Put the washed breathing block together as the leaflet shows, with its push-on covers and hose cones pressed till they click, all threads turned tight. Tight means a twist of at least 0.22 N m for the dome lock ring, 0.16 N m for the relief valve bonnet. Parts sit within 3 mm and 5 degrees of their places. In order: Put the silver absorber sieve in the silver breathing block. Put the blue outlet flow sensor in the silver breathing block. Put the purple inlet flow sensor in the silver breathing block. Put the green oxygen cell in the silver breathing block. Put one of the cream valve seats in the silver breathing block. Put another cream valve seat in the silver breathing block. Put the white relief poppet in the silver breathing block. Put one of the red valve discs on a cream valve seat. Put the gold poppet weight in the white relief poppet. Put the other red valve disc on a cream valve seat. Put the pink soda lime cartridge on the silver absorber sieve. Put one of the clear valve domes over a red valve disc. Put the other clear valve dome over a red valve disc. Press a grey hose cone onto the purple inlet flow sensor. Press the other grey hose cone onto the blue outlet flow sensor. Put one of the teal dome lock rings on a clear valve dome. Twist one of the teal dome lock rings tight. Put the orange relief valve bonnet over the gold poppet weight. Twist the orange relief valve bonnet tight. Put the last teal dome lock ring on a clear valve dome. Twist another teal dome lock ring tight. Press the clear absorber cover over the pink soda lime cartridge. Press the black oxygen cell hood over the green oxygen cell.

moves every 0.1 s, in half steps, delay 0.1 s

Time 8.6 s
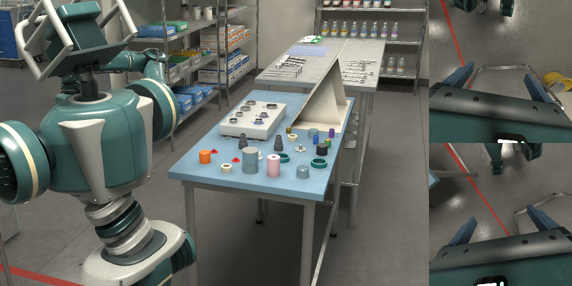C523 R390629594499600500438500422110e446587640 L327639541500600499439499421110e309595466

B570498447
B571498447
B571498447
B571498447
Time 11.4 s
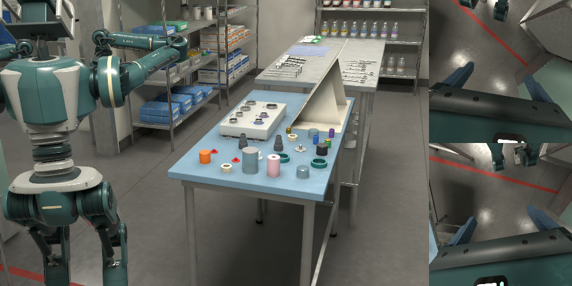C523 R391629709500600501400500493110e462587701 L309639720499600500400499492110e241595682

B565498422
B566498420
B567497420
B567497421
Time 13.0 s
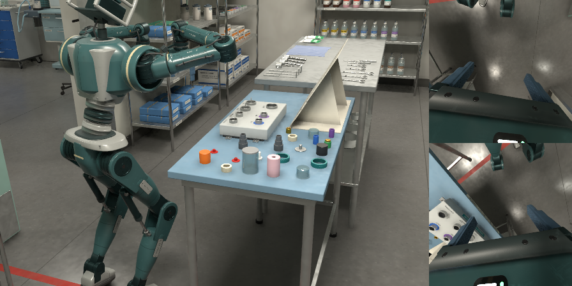C523 R463629750500600501423500564110e509587693 L412639815499600500423499564110e340595837

B502501495
B502501491
B506501483
B510501475
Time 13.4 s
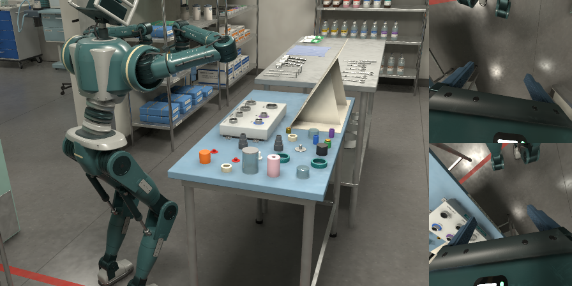C523 R464629749500600501425500566110e510587692 L415639815500600501425499566110e345595840

B513502467
B516502459
B518502452
B520502446
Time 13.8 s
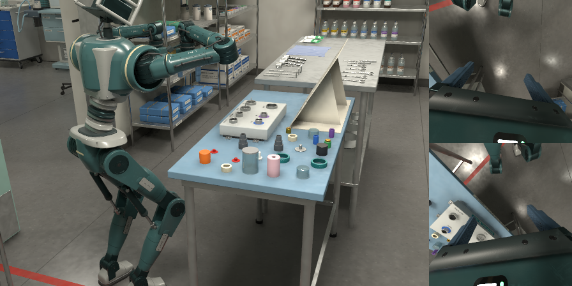C523 R471629745500600501433500574110e510587684 L429639816500600501432499573110e360595848

B522503441
B524503435
B526503430
B528503426
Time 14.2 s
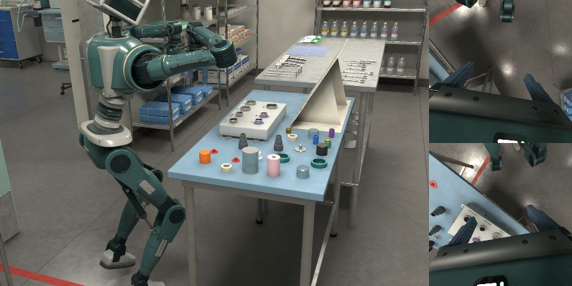C523 R481629736500600501448500585110e508587669 L453639814500600501447499585110e390595857

B529502424
B529502421
B529503420
B530503418
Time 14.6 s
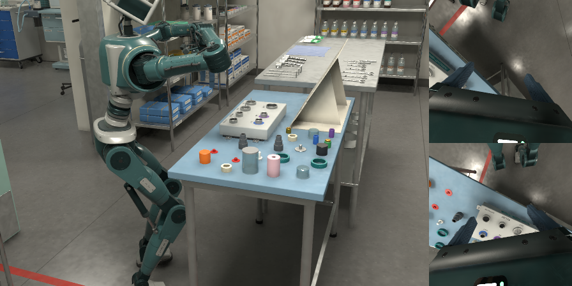C523 R491629722501600501470500595110e501587651 L483639804500600501469499595110e430595862

B531503419
B530503420
B529503421
B528502423
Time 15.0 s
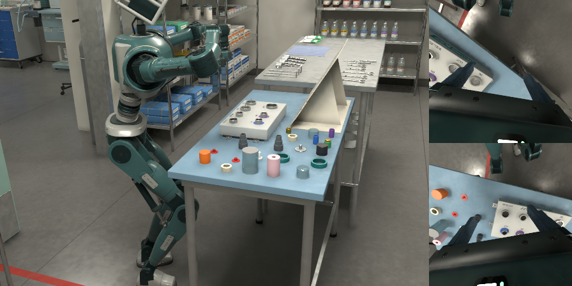C523 R497629705501600500494500600110e490587635 L510639787500600501493499600110e474595856

B527502427
B526503431
B524503436
B522502441
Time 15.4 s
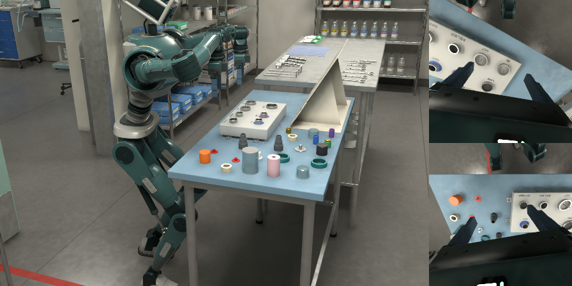C523 R499629690501600500516500599110e476587622 L530639767500600501516499599110e510595841

B519502447
B517502454
B514502461
B512502468
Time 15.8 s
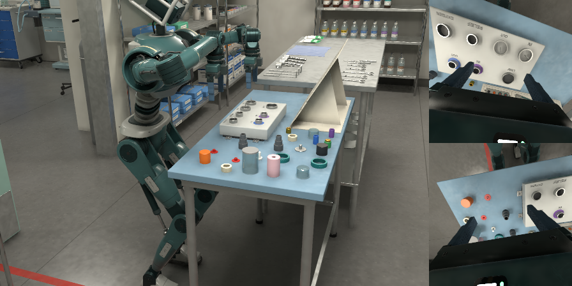C523 R499629678501600500531500595110e464587615 L541639750500600501531499595110e534595825

B509502476
B506501484
B503500492
hold
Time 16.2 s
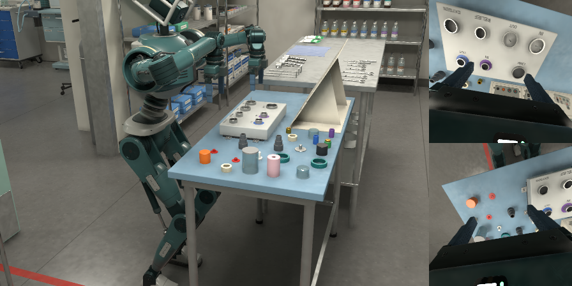C523 R498629674501600500538500593110e459587612 L544639743500600501537499593110e545595817

hold
hold
hold
L502502496500500500460
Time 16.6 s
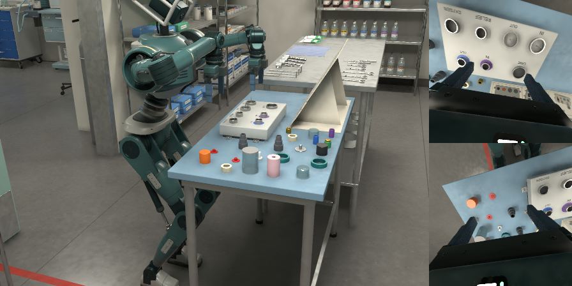C523 R498629674501600500538500593110e458587612 L544639742500600501537499593110e545595816

L507506480500498500460
L514514459500496500460
L521526435500492500460
L528538417500488500460
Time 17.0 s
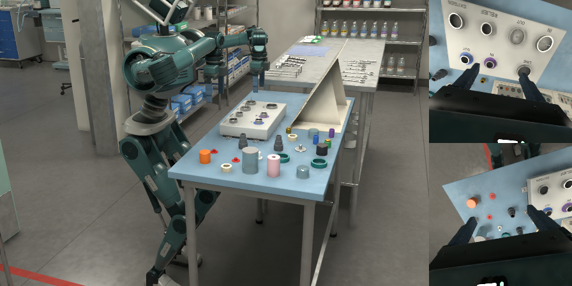C523 R498629674501600500538500593110e458587612 L547641736500600501535499594082e547596812

L533548405500488500460
L535552400500488500466
L535556398500488500500
L535556396498486498500
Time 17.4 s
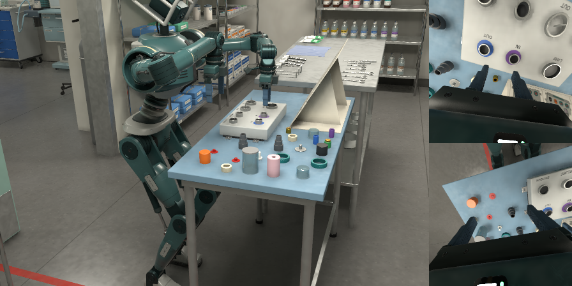C523 R498629674501600500538500593110e458587612 L554652715499600502526499597046e551600792

L537556396498486498500
L537554398498488498500
L533548403498488498500
L530542413500490500500
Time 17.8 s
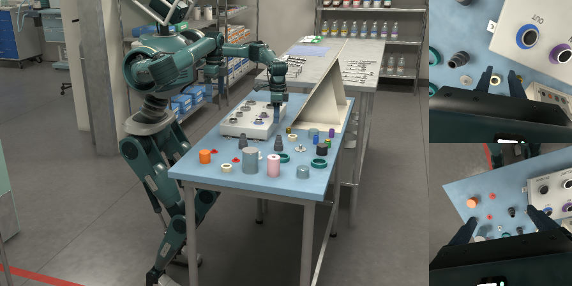C523 R498629674501600500538500593110e458587612 L562664693500600501516499599035e548606769

L525530431498494500500
L518518451498496498500
L509508474
hold
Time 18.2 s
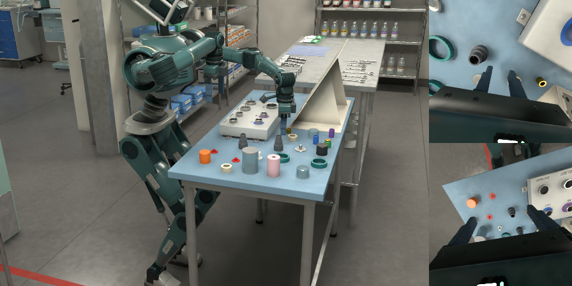C523 R498629674501600500538500593110e458587612 L566670680500600501512499599035e540609750

L502500498
L502500500
B501500500
B509497500
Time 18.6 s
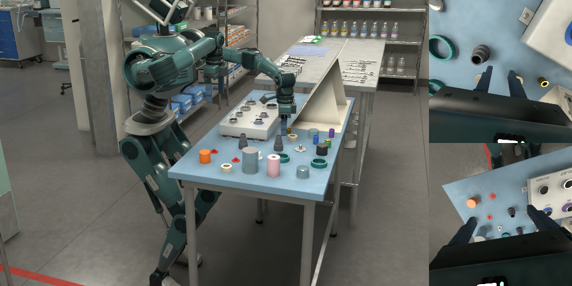C523 R498629674501600500538500593110e458587612 L566670679500600501512499599035e539609748

B523492500
B536487500
B540485500
B535488500
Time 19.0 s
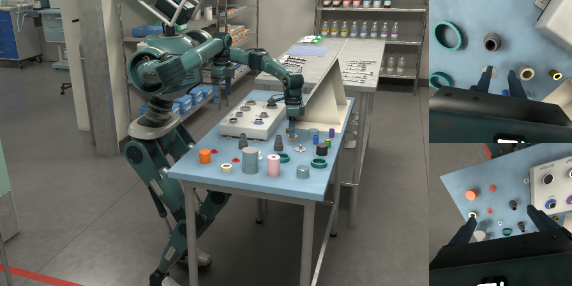C523 R507629666501600500538500593110e465587606 L575670671500600501512499599035e546609743

B521493500
hold
hold
hold
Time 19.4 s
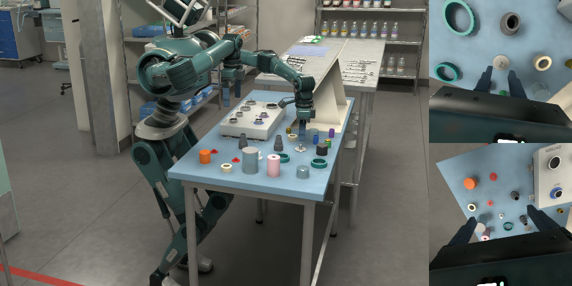C523 R513629660501600500538500593110e474587599 L582670666500600501512499599035e554609735

hold
hold
hold
hold
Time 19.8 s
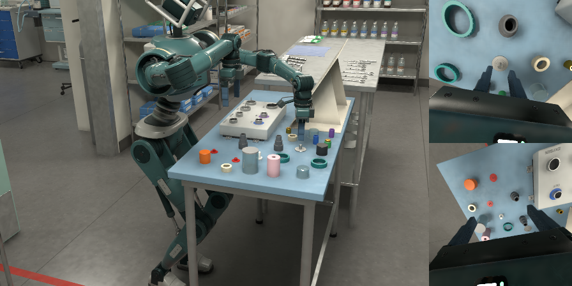C523 R513629661501600500538500593110e473587599 L581670666500600501512499599035e554609736

hold
hold
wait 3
L502512498
L502524498
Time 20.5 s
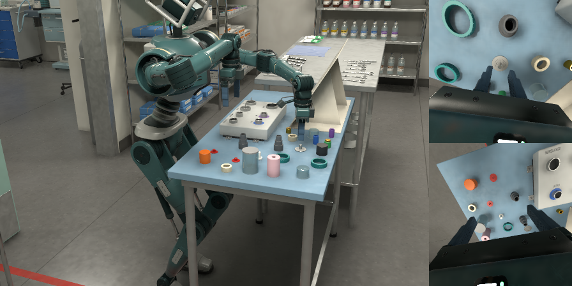C523 R513629661501600500538500593110e473587599 L581670666500600501512499599035e554609736

L500534498
L502536500500500500488
L502532500
L500524500
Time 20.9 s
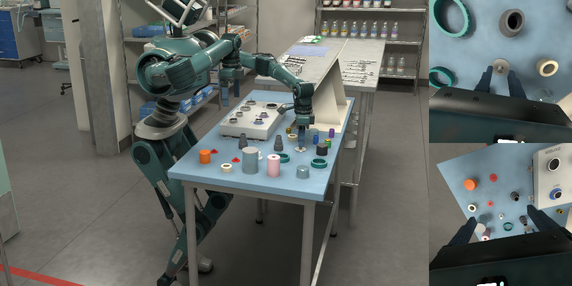C523 R513629661501600500538500593110e473587599 L582677666500600501512499599029e553613734

L498514498
L500506500
hold
L500502500500500500485
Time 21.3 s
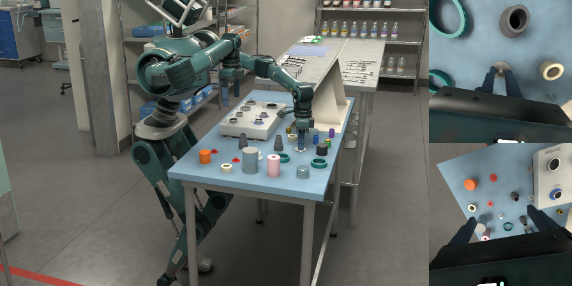C523 R513629661501600500538500593110e473587599 L581680666500600501512499599023e552615734

L500500500
L500500500
hold
hold
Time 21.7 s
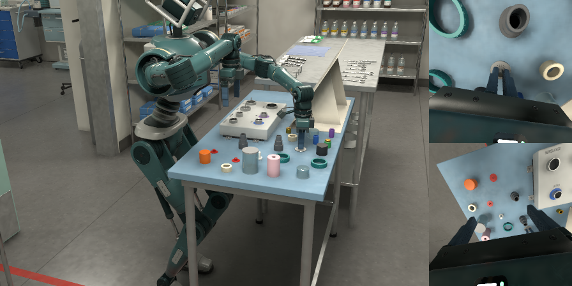C523 R513629661501600500538500593110e473587599 L581680666500600501512499599011e552615734

L500500500500500500497
L500500500500500500497
L500500500500500500497
L500500500500500500497
L500496502500500500497
L498482510500500500497
R504500500500500500460 L495464522500500500497
R520504505500500498460 L492454550500500500497
R540510510498500496460 L486450577500500500497
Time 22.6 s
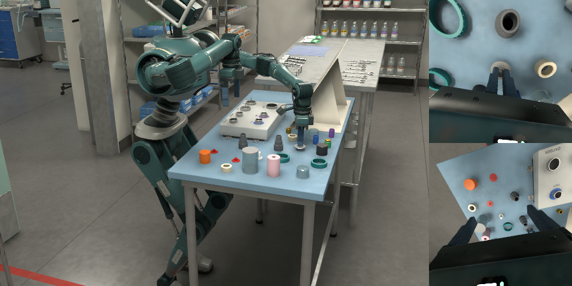C523 R513629661501600500538500593109e473587599 L581676668500600501512499599011e555613738

R563520515496500496460 L481456599
R583528518496500494460 L477460611
R595536521496500492464 L476466615
R601540523496500490500 L476470617
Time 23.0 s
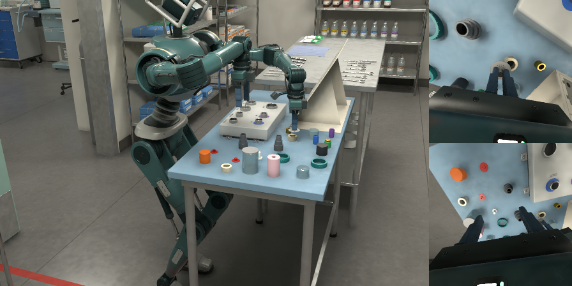C523 R526633663504600498538500593073e483588604 L577666688501600501512499599011e564607762

R605542523496500490500e560510543 L474476619
R605542523496500490500 L474478619
R605542523496500490500 L476482619
R603542523496500490500 L476486619
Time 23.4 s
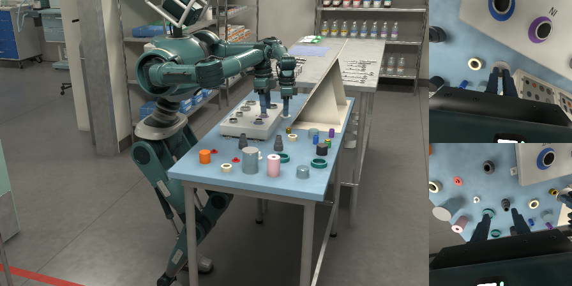C523 R549642668510599496538500593046e497591613 L572660714501600500512499599011e564605788

R603544523496500490500 L476488619
R603544523496500490500 L476490619
R603544523498500490500 L477496611
R601544523498500490500 L479502597
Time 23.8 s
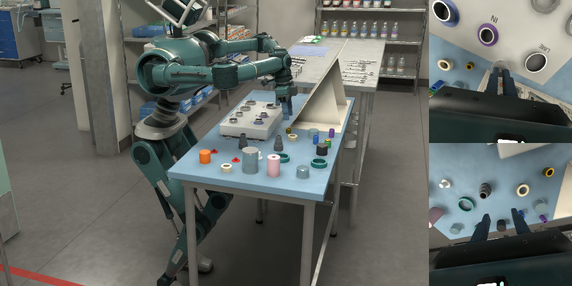C523 R572652672516598493538501592046e509596626 L567658740501600500512499599011e555604814

R593542521496500490500 L484506575
R583538518496500490500 L489510554
R565530513 L495516528
R546524508498500496500 L500518508
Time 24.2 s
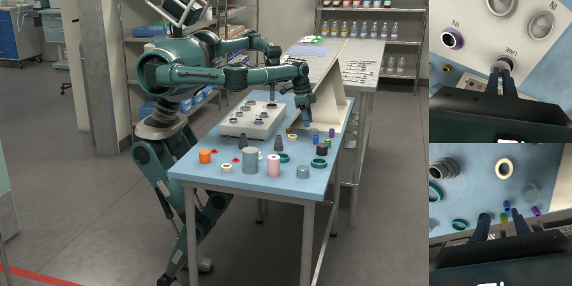C523 R592661677522597491538500592046e518602643 L563659757500600501512499599011e544604829

R524522505 L502512500
R508518502 L500506498
R502512500
R500506500 L500502500
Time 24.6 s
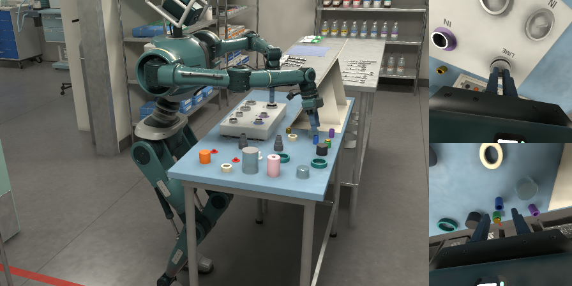C523 R599666678523597490538501592046e520606650 L563661758500600501512499599011e543605830

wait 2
R500500500
hold
L500500500500500500497
L500500500500500500497
L500498500500500500497
L500498500500500500497
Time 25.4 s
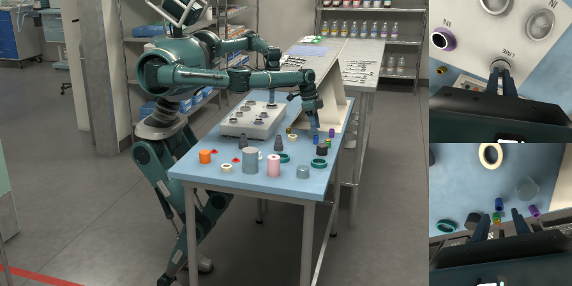C523 R599666678523597490538500592046e520606650 L563662758500600501512499599011e543605830

L500500500500500500497
L500500500500500500497
L500500500500500500497
L500500500500500500497
L500502500500500500497
L500508500500500500497
L500512500500500500497
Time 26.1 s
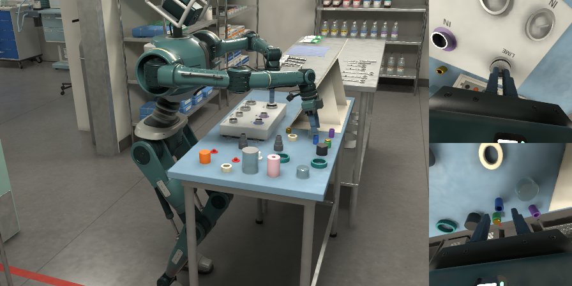C523 R599666678523597490538500592046e520606650 L563662758500600501512499599011e543605830

L500510500500500500497
L500510500500500500497
L500512500500500500497
L500512500500500500497
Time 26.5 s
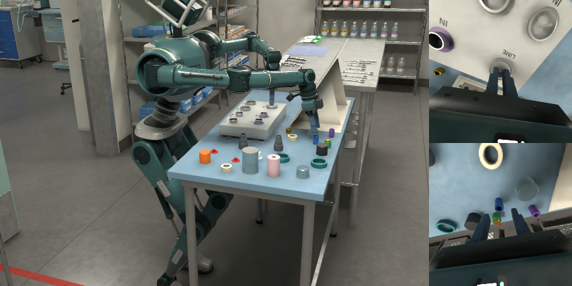C523 R599666678523597490538500592046e520606650 L563664758500600501512499599011e543606830

L500510500500500500497
L500506500500500500497
L500504500500500500497
L500502500500500500497
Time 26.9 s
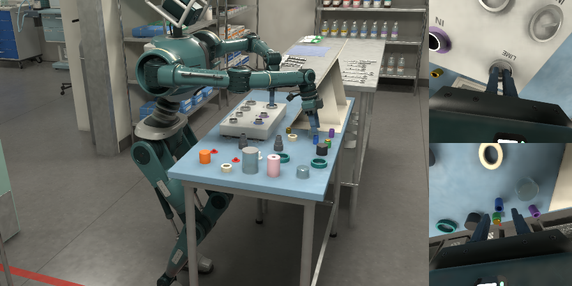C523 R599666678523597490538500592046e520606650 L563666758500600501512499599011e543607830

hold
hold
R502512498
R506522496 L500500500500500500511
R504530496
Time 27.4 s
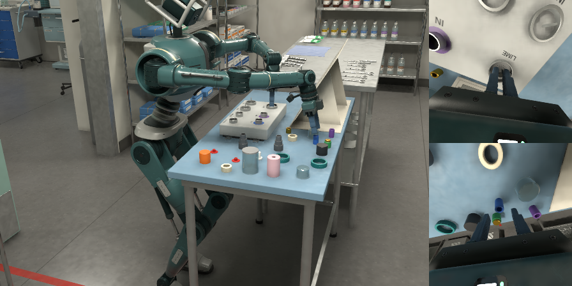C523 R599668678523597490538500592046e520607650 L563666758500600501512499599011e543607830

R502530496500500498488
R502528496
R500520498500500500500
R500512500
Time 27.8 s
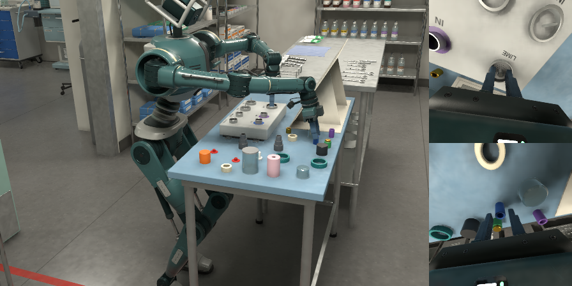C523 R600674677524597490538500592034e520610651 L563666758500600501512499599022e543607830

R500506500
hold
hold
R500500502500500500483
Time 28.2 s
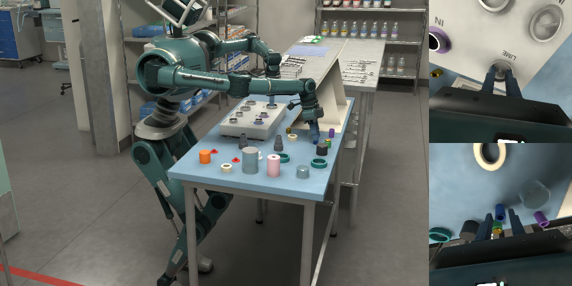C523 R600675677524597490538500592034e520611651 L563666758500600501512499599022e543607830

hold
R500500500
hold
hold
R500500500500500500495
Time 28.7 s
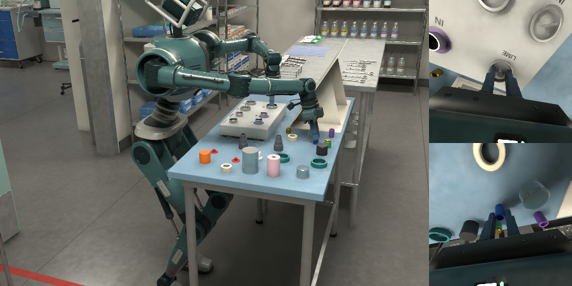C523 R600675677524597490538500592021e520611652 L563666758500600501512499599022e543607830

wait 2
R490488504
R477472511500496500500
R455464522500488500500
R432460535500480500500
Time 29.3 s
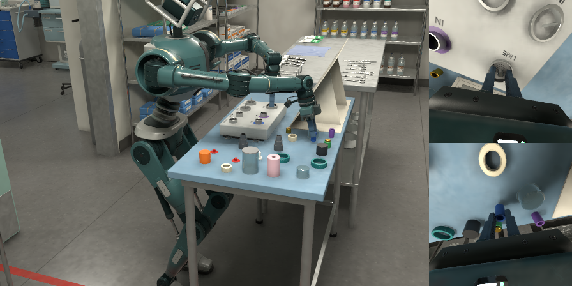C523 R596671679524597491536500593021e519609649 L563666758500600501512499599022e543607830

R416458542500476502500
R410458546500474502500 L500496500
R408460548500472502500 L502480498e502488500
R406460547502472502500 L511460489e510480493
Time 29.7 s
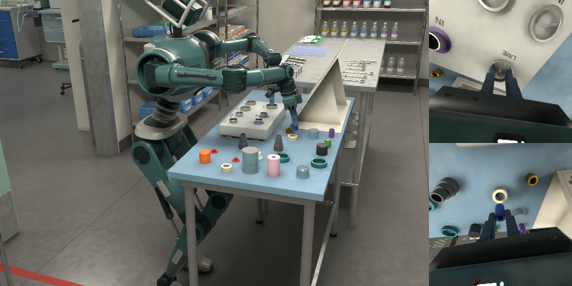C523 R577663689526596495518500598021e515602637 L563666758499600501512499599022e543607830

R404462547502472502500 L530448465500494496500
R404466547500472502500 L551444440500486492524
R412474546500474502500 L562444421498482492500
R422480542500478502500 L563446409498480490500
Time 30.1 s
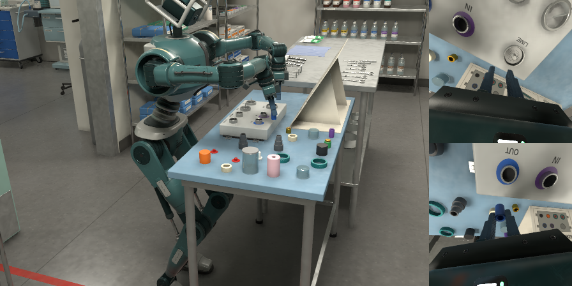C523 R556655699526597501497500600021e512597632 L571654748503600501505499600031e549603823

R436492533500484502500 L559452399500480490500
R455504522500490500500 L555462393500478490500
R477512511 L550482386501478488500
R492518504 L546502384501480488500
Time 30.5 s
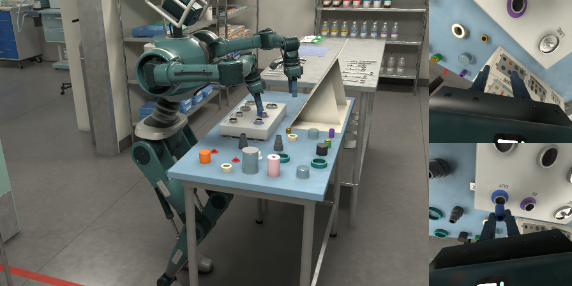C523 R544654706526597503486500599021e513595632 L584645726510599502488499599046e561598801

R500514502 L543528390503480488500
R500508500 L549550400503480488500
R500502500 L566564421501480488500
L585570446501480488500
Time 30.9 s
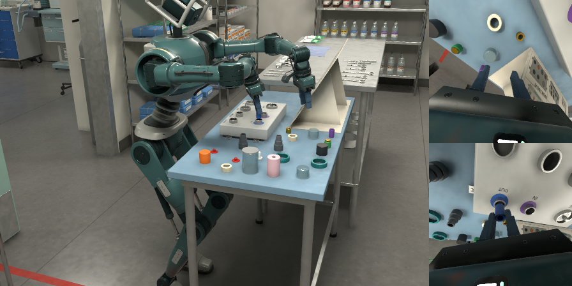C523 R544656706525597503486500599021e513596633 L594652702518598507473498596046e565599774

L594560471502482490500
L595544489502484490500
L580528500
L558518505500498496500
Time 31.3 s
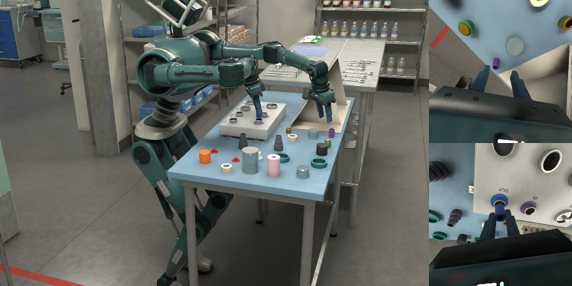C523 R544656706525597503486500599021e513596633 L613663696523597511460499592046e563605756

L532518506
L512522503
L504516502
L502508500
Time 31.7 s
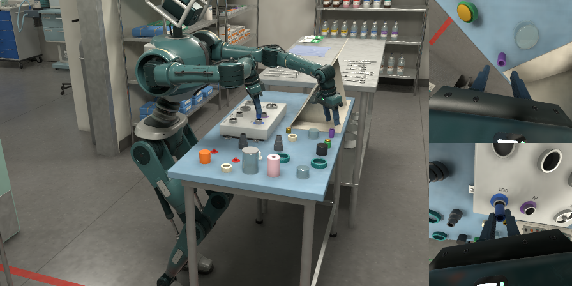C523 R544656706525597503486500599021e513596633 L619666697523597511460499592046e561607751

hold
hold
hold
R500502500 L500500502
R500506500
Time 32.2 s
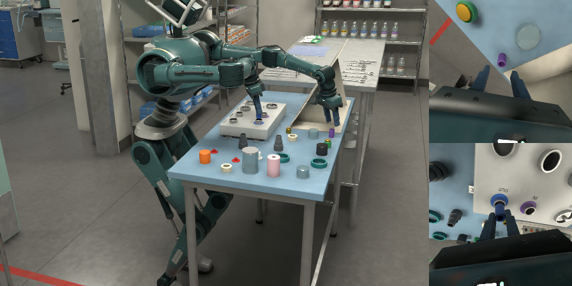C523 R544656706525597503486500599021e513596633 L619667697524596511460499592046e561608751

R500510500
R500512500
R500512500
R500510500
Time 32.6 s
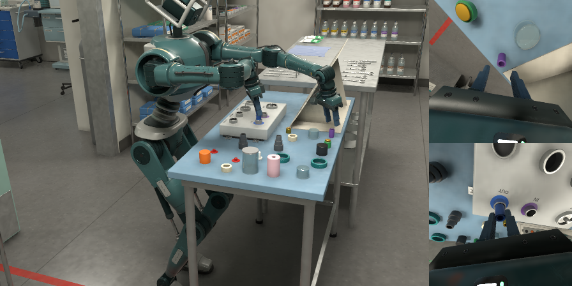C523 R544658706525597503486500599021e513597633 L619667697524597511460499592046e561608751

R500510500
R500510500
R500510500
R500510500
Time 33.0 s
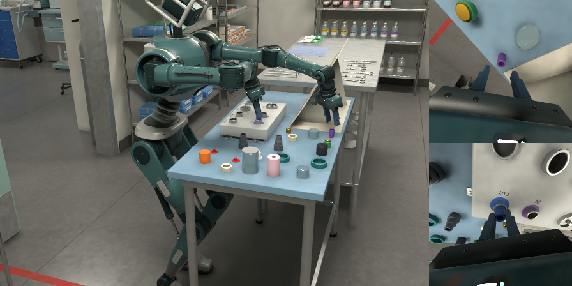C523 R544661706525597503486500599021e513599633 L619667697524597511460499592046e561608751

R500508500
hold
hold
L500512500
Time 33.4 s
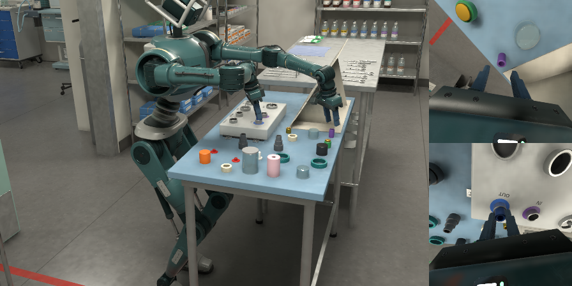C523 R544662706525597503486500599021e513600633 L619667697524597511460499592046e561608751

R500500500500500500511 L500524500
L500532500
L500532500500500500488
L500528500
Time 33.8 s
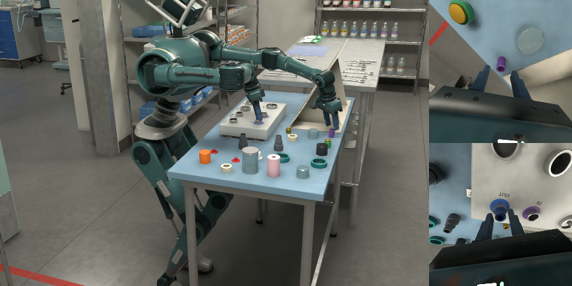C523 R544662706525597503486500599032e513600633 L619672697524597511460499592046e561610750

L500522500
L502512500
L500506500
hold
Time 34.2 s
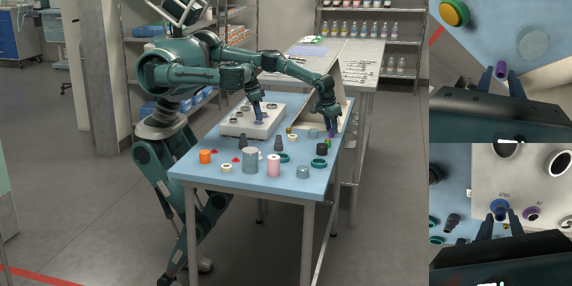C523 R544662706525597503486500599032e513600633 L619676697524597511460499592034e560612749

hold
hold
L500500500500500500483
hold
hold
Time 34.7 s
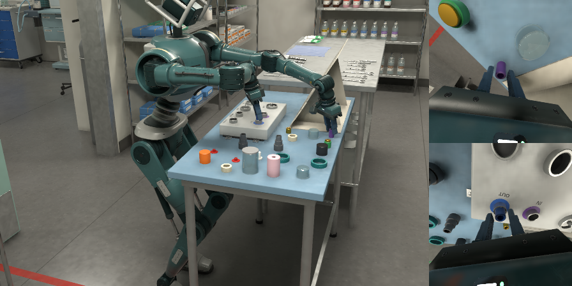C523 R544662706525597503486500599032e513600633 L619676697524597511460499592026e560612749

hold
hold
L500500500500500500495
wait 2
R500492500
R500482500
R498470496
